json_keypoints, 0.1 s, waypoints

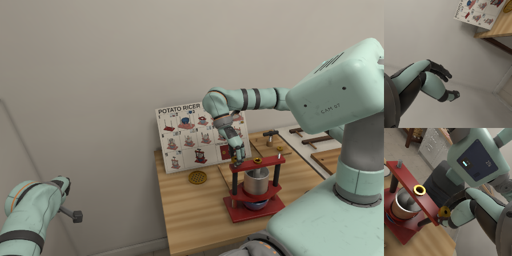R 404 -66 241, -2 -3 -100, -98 18 2, 22, tips 12 21 104, 18 56 106, 3 55 105. L 521 442 271, 40 17 -90, -84 47 -28, 34, tips 12 -16 104, 18 -63 105, 4 -63 105. Base. Camera -83 376 745, 75 -44 -50, -54 -84 -7
{"right": {"points": [406.8, -63.2, 361.2, 425.1, -70.0, 240.9, 383.7, -62.4, 241.6], "thumb": [12.3, 21.0, 104.2], "index": [17.9, 56.1, 105.5], "middle": [3.2, 55.2, 104.9]}, "left": {"points": [473.0, 421.4, 379.0, 498.6, 455.0, 263.4, 543.8, 429.5, 278.7], "thumb": [12.4, -15.9, 104.4], "index": [18.1, -62.6, 105.3], "middle": [3.6, -62.6, 104.9]}, "base": [0.0, 0.0, 0.000]}

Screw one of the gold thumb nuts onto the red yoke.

{"right": {"points": [406.7, -62.4, 355.8, 417.7, -68.8, 235.7, 391.0, -63.6, 236.1], "thumb": [13.3, 30.1, 102.3], "index": [17.9, 47.9, 103.4], "middle": [3.5, 52.5, 103.9]}, "left": {"points": [472.8, 422.3, 378.7, 498.4, 455.7, 263.1, 544.0, 429.7, 278.6], "thumb": [12.5, -16.0, 104.5], "index": [18.1, -62.7, 105.3], "middle": [3.6, -62.4, 104.9]}, "base": [0.1, 0.9, 0.001]}
